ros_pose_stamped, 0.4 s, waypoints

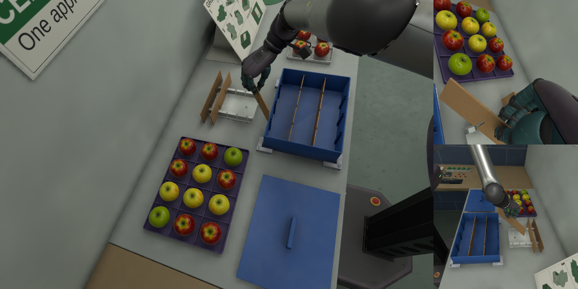R 579 -149 168, 2 1 -100, 72 69 2, 0, tips 15 39 125, 21 54 126, 4 53 126, -12 51 122, -27 51 109. Base. Camera 451 376 770, 27 -42 -87, -94 -33 -13
pose: {position: {x: 0.5795, y: -0.1490, z: 0.1685}, orientation: {x: 0.391, y: 0.920, z: 0.007, w: 0.009}}
gripper: {position: 0.0000}
thumb: {thumb_x: 0.0154, thumb_y: 0.0393, thumb_z: 0.1249}
index: {index_x: 0.0214, index_y: 0.0539, index_z: 0.1258}
middle: {middle_x: 0.0039, middle_y: 0.0526, middle_z: 0.1257}
ring: {ring_x: -0.0122, ring_y: 0.0510, ring_z: 0.1217}
little: {little_x: -0.0272, little_y: 0.0510, little_z: 0.1094}
base: {forward: 0.0000, left: 0.0000, turn_left: 0.000}

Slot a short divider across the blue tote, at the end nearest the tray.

pose: {position: {x: 0.4680, y: -0.1269, z: 0.1626}, orientation: {x: 0.146, y: 0.989, z: 0.014, w: 0.014}}
thumb: {thumb_x: 0.0158, thumb_y: 0.0489, thumb_z: 0.1219}
index: {index_x: 0.0210, index_y: 0.0497, index_z: 0.1243}
middle: {middle_x: 0.0041, middle_y: 0.0512, middle_z: 0.1243}
ring: {ring_x: -0.0120, ring_y: 0.0498, ring_z: 0.1211}
little: {little_x: -0.0272, little_y: 0.0513, little_z: 0.1094}
